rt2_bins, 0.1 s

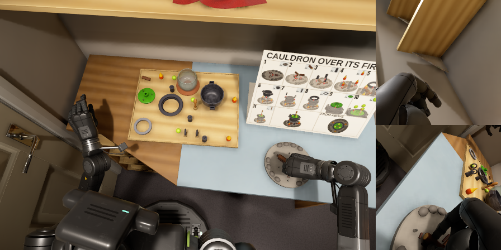R 305 -503 32, 24 -5 -97, 19 98 0, 2, tips 16 34 124, 16 58 126, 7 44 66, -10 42 59, -21 40 54. L 521 213 154, 94 26 -24, -23 -9 -97, 22, tips 15 -21 124, 15 -72 125, 7 -43 74, -10 -40 66, -22 -39 60. Base. Camera 120 -179 927, 37 4 -93, 1 -100 -4

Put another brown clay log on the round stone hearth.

0 128 128 128 128 128 128 254 127 126 129 128 130 129 128 128 128 128 128 128 128 128 128 128 128 128 128 128 128 196 128 128 128 128 128 128 128 128 128 128 128 128 128 128 128 128 128 128
